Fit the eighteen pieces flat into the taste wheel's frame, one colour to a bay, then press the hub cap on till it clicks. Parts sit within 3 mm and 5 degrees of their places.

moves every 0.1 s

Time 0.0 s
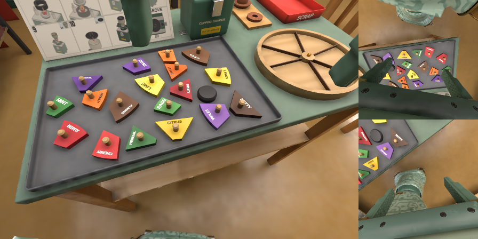C558 R551529278500600500600500493110e616503264 L478517278501600500400501507110e411488288

R500499499 L500500499
R500498499 L500498499
R500494499e500493496 L500494498e499493496
R500489498e500487493 L500488498e498487493
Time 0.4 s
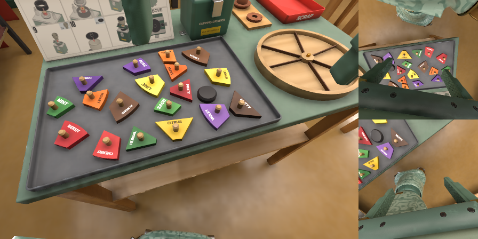C558 R551529278500600500600500493110e616504263 L478516279501600499400501507110e411488288

R500483497501500500500e500481491 L500483497501500500500e498482491
R500480498e499478490 L500480498e498479489
R500476499e498475489 L500476499e498476487
R500475499e497474490 L500475499e499476488
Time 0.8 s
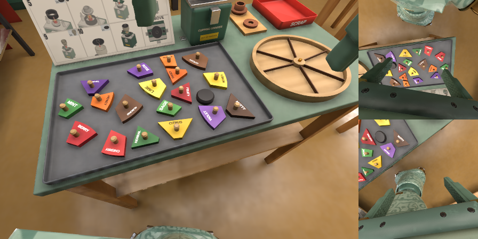C558 R551528282500600501600500493110e616503264 L478515283501600500400501507110e411487288

R499475499e498474490 L500475498e499476488
R500478499e498477491 L500478499e499478490
R500479499e498477491 L500479500e499478490
R500480499e499478492 L500481500e499479491
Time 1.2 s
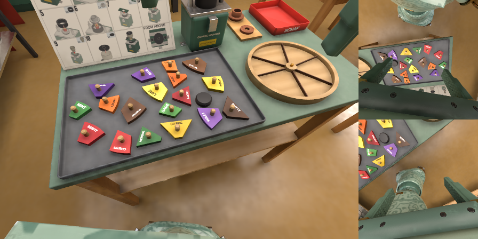C558 R552527287500600501600500493110e615501265 L478515287501600500400501508110e411486288

R500479499501500500500e498478492 L500479499e499478491
R500479500e498478492 L500479499e499478491
R500481500e498478493 L500480499e499479492
R500480500e498477493 L500479500e499479492
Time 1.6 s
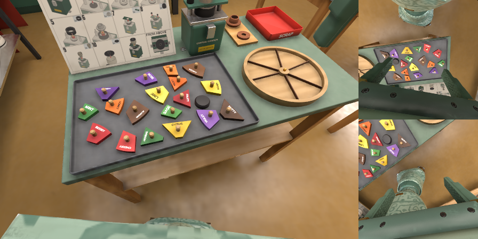C558 R552528291500600501600500493110e615500265 L479516291501600500400501507110e411485289

R500478499e498476492 L500477500e500477491
R500478499e498477493 L500479499e499478492
R500479500e498477493 L500479499e499478492
R500478500e497476493 L500478500e500478492
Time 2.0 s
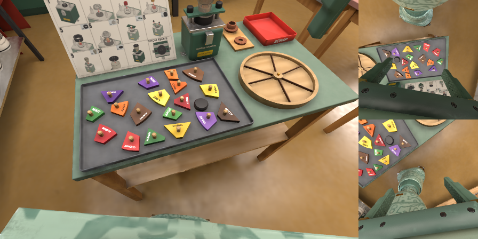C558 R552528296500600501600500493110e614500267 L479516296501600500400501508110e411486290

R500479500e498478494 L500479500e500479493
R500480500500500500500e498478495 L500480500e500479493
R500481500e498478495 L500481500e500479493
R500479500e498477494 L500479500e500478493
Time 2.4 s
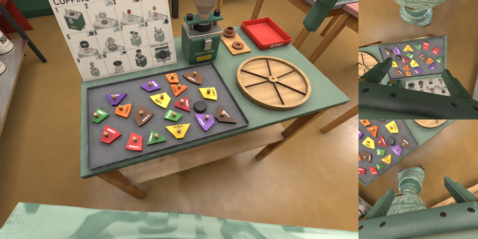C558 R553528300500600501600500493110e614500268 L479516300501600500400501508110e412486291

R500479500e498477495 L500479500e500478494
R500479500e498476495 L500479500e500477494
R500478500e498475494 L500478501e500476493
R500480500e498477495 L500480501e500478494
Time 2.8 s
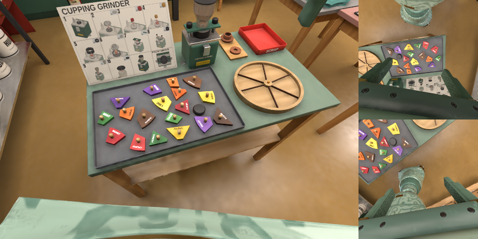C558 R553529303500600501600500493110e613499270 L480517304501600500400501508110e412486292

R500484501500500500500e499480496 L500484501e499481496
R500490501e499486498 L500490501e499487498
R500495500499500500500e500492498 L500494500e499493499
L500498500499500500500e500498499
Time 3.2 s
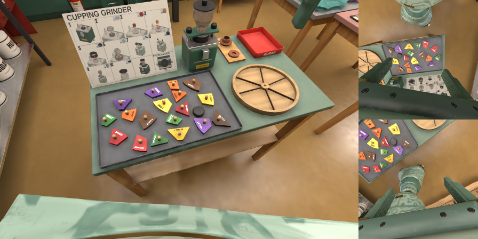C558 R553531306500600500600500493110e613498270 L480519306500600500400500508110e413485292

R500499500
hold
hold
hold
B501499500
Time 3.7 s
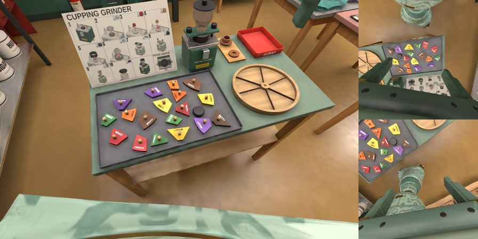C558 R553531306500600500600500493110e613498270 L480519306500600499400501508110e413485292

B503495499
B506489497
B509483496
B513478495
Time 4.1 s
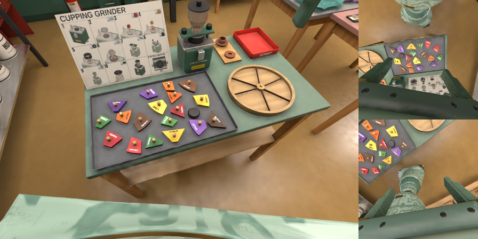C558 R553531306500600500600500493110e612498270 L480519306501600499400501508110e411485292

B516473494
B518468493
B520464492
B522460490
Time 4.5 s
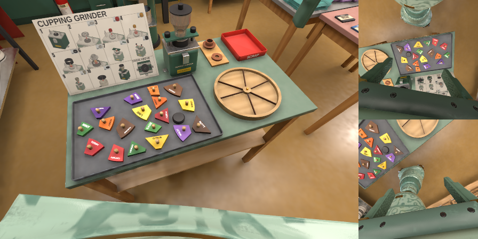C558 R553531306500600500600500493110e611498270 L480519306501600499400501508110e411485291

B525456489
B526454489
B528451489
B528450489
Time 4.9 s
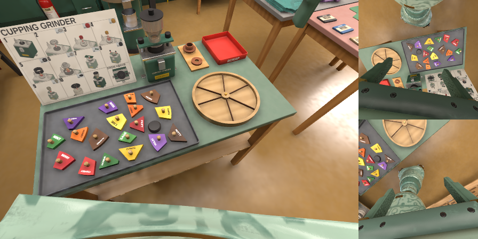C558 R553531305500600500600500493110e613498270 L480519306501600499400501508110e413485292

B528450489
B529449488
R500499499 B529449488
B528450488
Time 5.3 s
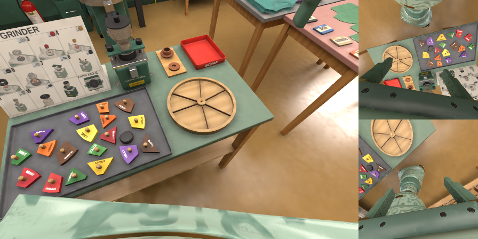C558 R553531305500600500600500493110e610498269 L480519306500600499400501508110e409485290

B528450489
B526454489
B524456490
B523460491
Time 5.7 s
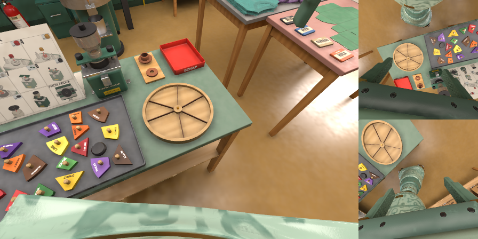C558 R553531305500600500600500493110e610498269 L480519306500600499400500508110e410485291

B521464492
B518468492
B515473494
B512478495
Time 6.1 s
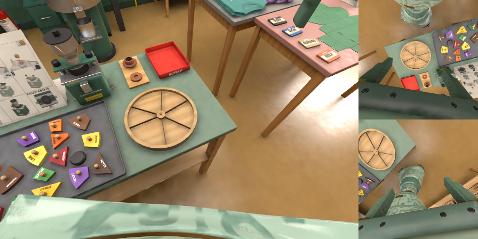C558 R553531305500600500600500493110e611498269 L480519306500600499400500508110e411485291

B510483496
B507489497
hold
hold
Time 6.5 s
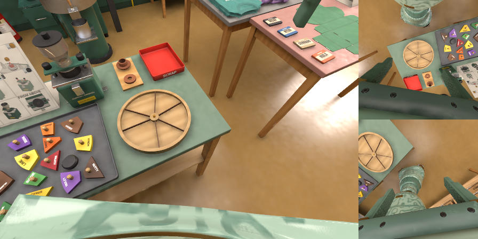C558 R553531305500600500600500493110e612498270 L480519306500600499400500508110e412485292

hold
hold
hold
hold
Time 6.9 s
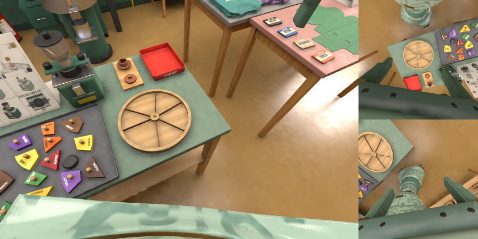C558 R553531305500600500600500493110e613498270 L480519306500600499400500508110e412485292

hold
hold
hold
hold
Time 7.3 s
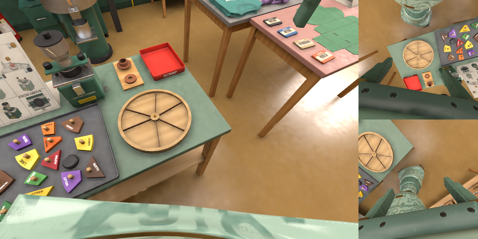C558 R553531305500600500600500493110e613498270 L480519306500600499400501508110e413485292

hold
hold
L501501499500501499500
L504503500499502497500
L507506500498503496500
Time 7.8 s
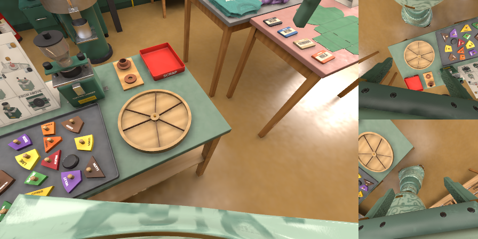C558 R553531305500600500600500493110e613498270 L480519306501600499400502509110e412486293

L509508500497505494500e498508506
L512509499496506492500
L514510497496506490500
L517511496495507488500e496517511
